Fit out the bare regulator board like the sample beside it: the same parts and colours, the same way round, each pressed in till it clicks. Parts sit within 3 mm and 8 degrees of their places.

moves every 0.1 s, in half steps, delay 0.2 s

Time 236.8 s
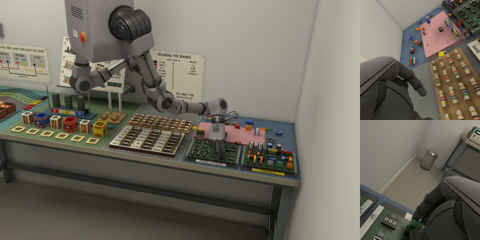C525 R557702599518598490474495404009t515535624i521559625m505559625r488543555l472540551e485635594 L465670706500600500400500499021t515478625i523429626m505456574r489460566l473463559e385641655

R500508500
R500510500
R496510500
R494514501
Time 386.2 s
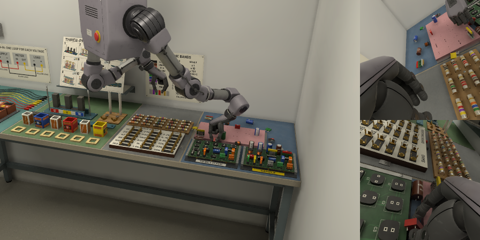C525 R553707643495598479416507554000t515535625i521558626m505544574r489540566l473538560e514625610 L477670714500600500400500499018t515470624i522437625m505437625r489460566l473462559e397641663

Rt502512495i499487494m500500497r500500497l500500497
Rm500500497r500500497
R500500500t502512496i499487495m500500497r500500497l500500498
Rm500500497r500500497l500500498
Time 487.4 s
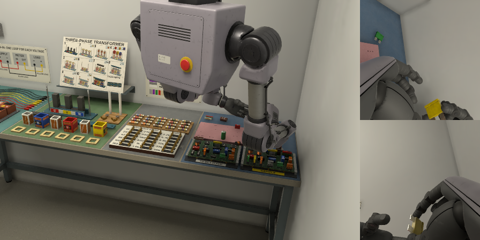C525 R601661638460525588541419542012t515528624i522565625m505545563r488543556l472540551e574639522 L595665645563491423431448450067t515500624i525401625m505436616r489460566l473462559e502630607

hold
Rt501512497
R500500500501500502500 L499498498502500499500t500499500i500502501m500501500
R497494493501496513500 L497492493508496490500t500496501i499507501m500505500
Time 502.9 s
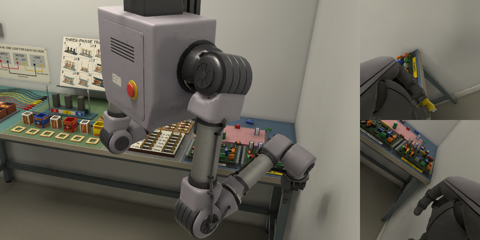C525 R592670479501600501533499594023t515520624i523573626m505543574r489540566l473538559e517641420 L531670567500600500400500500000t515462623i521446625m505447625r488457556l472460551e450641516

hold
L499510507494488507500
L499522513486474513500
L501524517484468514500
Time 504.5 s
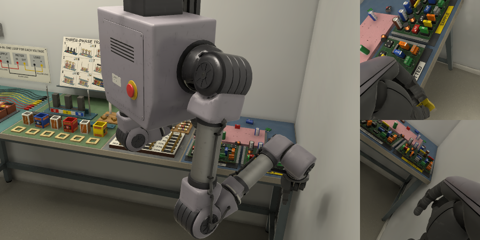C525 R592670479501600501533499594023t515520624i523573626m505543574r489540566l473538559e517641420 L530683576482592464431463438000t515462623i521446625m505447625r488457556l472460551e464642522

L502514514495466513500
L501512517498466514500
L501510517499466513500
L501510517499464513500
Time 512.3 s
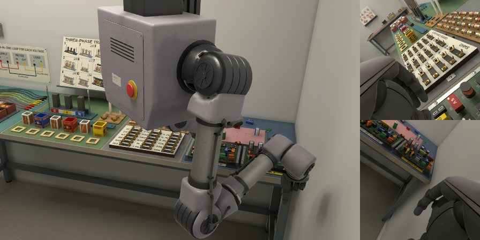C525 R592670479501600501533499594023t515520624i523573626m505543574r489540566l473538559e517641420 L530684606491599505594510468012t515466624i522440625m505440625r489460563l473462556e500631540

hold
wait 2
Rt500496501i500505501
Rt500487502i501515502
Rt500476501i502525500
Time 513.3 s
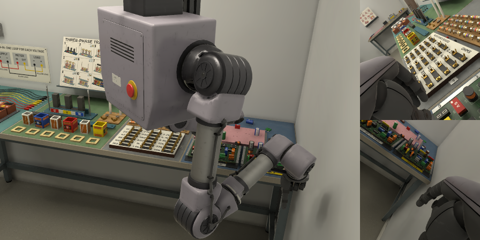C525 R592670479501600501533499594058t515497625i525598627m505543574r489540566l473538559e517641420 L530681606490599505594511468012t515466625i522439625m505439625r489460566l473462560e500631539

hold
L499502498499502498500
L499508494489512496500
L501516487480522494500
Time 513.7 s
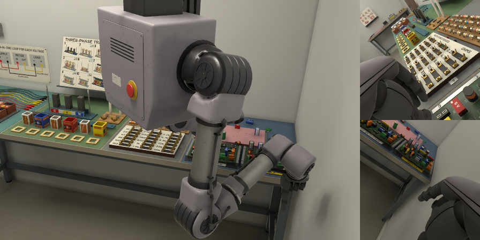C525 R592670479501600501533499594070t515489623i526605625m505543574r489540566l473538559e517641420 L530681606490599505594511468012t515466625i522439625m505439625r489460566l473462560e500631539

L502520484476526491500
L502518484475528489500
L502516484476530491500
L502514484478530490500
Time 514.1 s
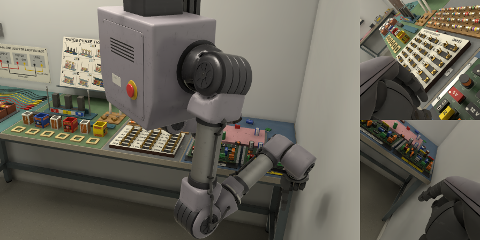C525 R592670479501600501533499594071t515488623i526605625m505543574r489540566l473538559e517641420 L530684603495600494589502455012t515466625i522439625m505439625r489460566l473462560e497633538

L501512482480530489500
L500512480480532489500
L503510481482532488500
L503508481483532490500
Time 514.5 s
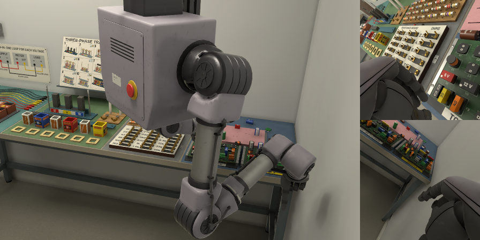C525 R592670479501600501533499594071t515488623i526605625m505543574r489540566l473538559e517641420 L530687599499597477576486437012t515466625i522439625m505439625r489460566l473462560e492635536

L501508482484534489500
L501506482486534489500
L501504482486534489500
L501502482486534489500
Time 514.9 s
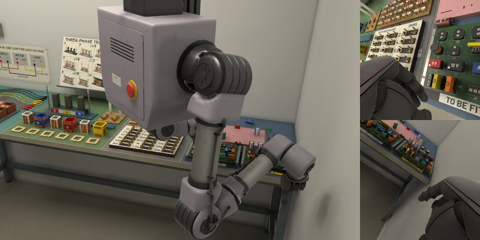C525 R592670479501600501533499594071t515488623i526605625m505543574r489540566l473538559e517641420 L531689594499594465557472423012t515466625i522439625m505439625r489460566l473462560e488637534

L501500482488534488500
L501500482490534487500
L501500482491536489500
L501498482491536489500
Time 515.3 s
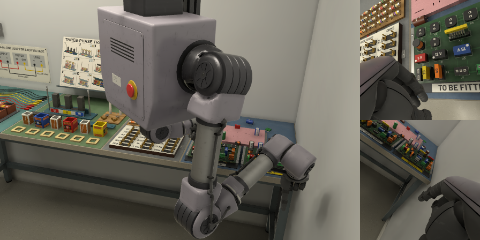C525 R592670479501600501533499594071t515488623i526605625m505543574r489540566l473538559e517641420 L531689590496590457533460414012t515466625i522439625m505439625r489460566l473462560e483639531

L501496482492534488500
L498496481494536487500
L498494481496536486500
L499494483496536486500
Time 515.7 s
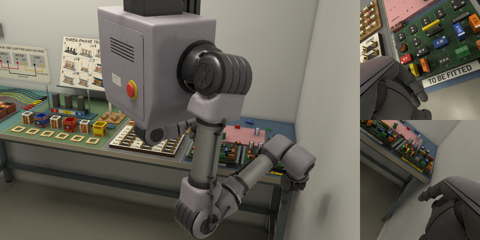C525 R592670479501600501533499594071t515488623i526605625m505543574r489540566l473538559e517641420 L531689586492588452506453412012t515466625i522439625m505439625r489460566l473462560e479640529

L499492483497536488500
L499492483499536487500
L499492483501534487500
L499490483501536487500
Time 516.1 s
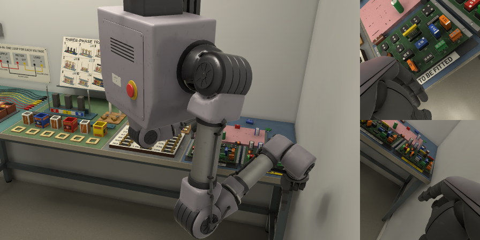C525 R592670479501600501533499594071t515488623i526605625m505543574r489540566l473538559e517641420 L530687582487587453477451416012t515466625i522439625m505439625r489460566l473462560e473641527

L499488483501536488500
L500486485503536488500
L499488483505536487500
L499486483504536485500
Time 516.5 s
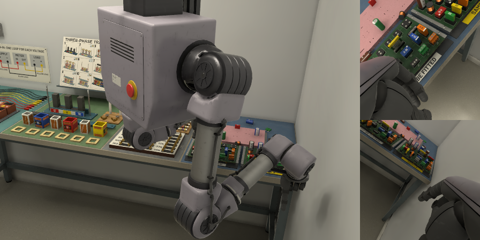C525 R592670479501600501533499594071t515488623i526605625m505543574r489540566l473538559e517641420 L530685579483589458451455425012t515466625i522439625m505439625r489460566l473462560e469642524

L500486485505534487500
L500484485507534486500
L501484482507534486500
L499484483509534485500
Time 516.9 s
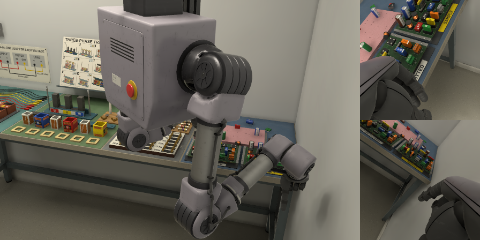C525 R592670479501600501533499594071t515488623i526605625m505543574r489540566l473538559e517641420 L530682576482592466429464440012t515466625i522439625m505439625r489460566l473462560e464642522

L500482485509534485500
L500480485511534484500
L502480484511534486500
L502480484513534485500
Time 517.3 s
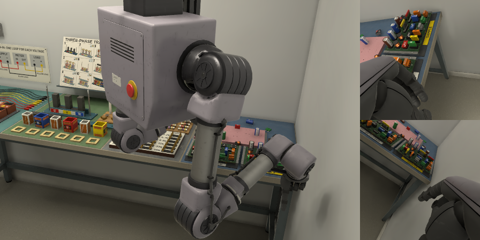C525 R592670479501600501533499594071t515488623i526605625m505543574r489540566l473538559e517641420 L530679572484596477412476459012t515466625i522439625m505439625r489460566l473462560e459642520

L502478484513532485500
L499478483513532485500
L502476484515532485500
L502476486515528485500
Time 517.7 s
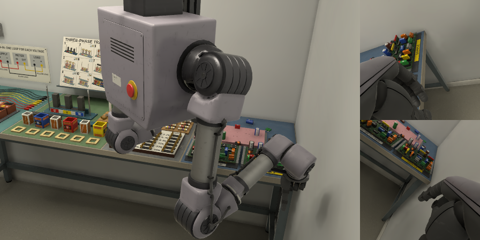C525 R592670479501600501533499594071t515488623i526605625m505543574r489540566l473538559e517641420 L530674569491599490403489481012t515466625i522439625m505439625r489460566l473462560e455642517

L500486491508518490500
hold
hold
hold
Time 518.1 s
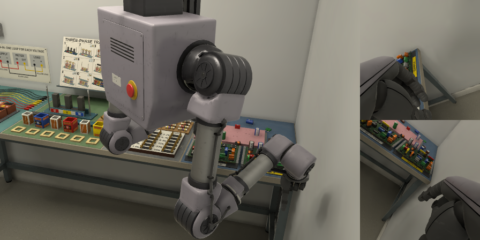C525 R592670479501600501533499594071t515488623i526605625m505543574r489540566l473538559e517641420 L531670567500600500400500500012t515466625i522439625m505439625r489460566l473462560e450641516

hold
hold
B502501502
B507503506
L501498502 B514505513
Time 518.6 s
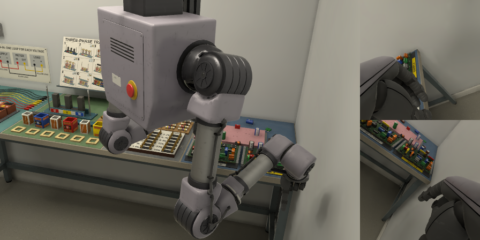C525 R592670479501600501533499594071t515488623i526605625m505543574r489540566l473538559e517641420 L531670567500600500400500500012t515466625i522439625m505439625r489460566l473462560e450641516

B521508520
B527511527
B534514533
B540517539
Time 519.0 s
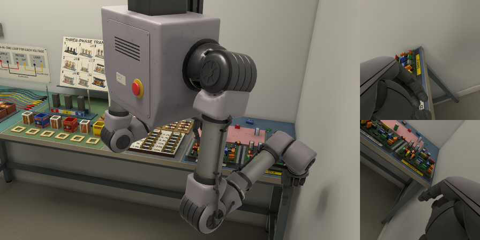C525 R595670487501600501530499595071t515488623i526605625m505543574r489540566l473538559e522641426 L530670573500600500400500496012t515466625i522439625m505439625r489460566l473462560e452641520

B545520544
B550522548
B555524553
B557525556
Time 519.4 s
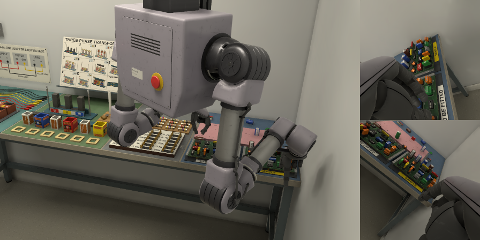C525 R601670515501600501519499598071t515488623i526605625m505543574r489540566l473538559e536641446 L528670593500600500401501485012t515466625i522439625m505439625r489460566l473462560e455641531

B560527560
B563529563
B565530564
B565529563
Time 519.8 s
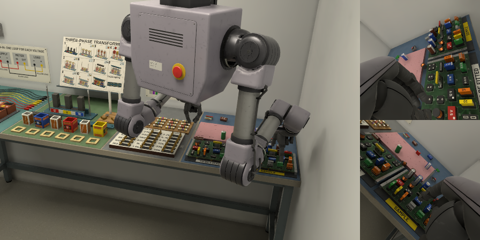C525 R605670552501600501504499600071t515488623i526605625m505543574r489540566l473538559e552641478 L521670618500600500404501471012t515466625i522439625m505439625r489460566l473462560e458641548

B566530565
B566530565
B563528562
B560527560
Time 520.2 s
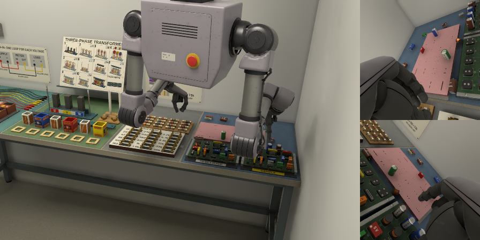C525 R600670606500600501482499598071t515488623i526605625m505543574r489540566l473538559e564641518 L504670653500600500413500451012t515466625i522439625m505439625r489460566l473462560e458641569

B557526557
B554524554
B550522549
B546520544
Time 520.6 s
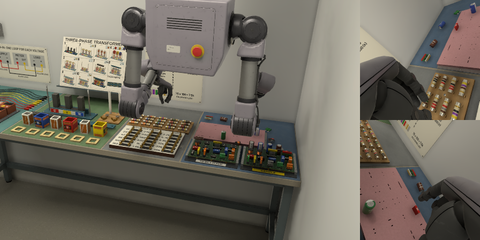C525 R587670651500600501465499594071t515488623i526605625m505543574r489540566l473538559e567641557 L484670679500600500423500436012t515466625i522439625m505439625r489460566l473462560e454641588

B540517538
B534514533
B527511527
B520508520
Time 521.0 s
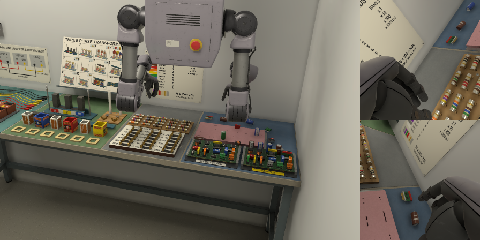C525 R572670682500600501453499588071t515488623i526605625m505543574r489540566l473538559e565641586 L466670696500600500433500426012t515466625i522439625m505439625r489460566l473462560e449641602

B513505513
B506502507
hold
hold
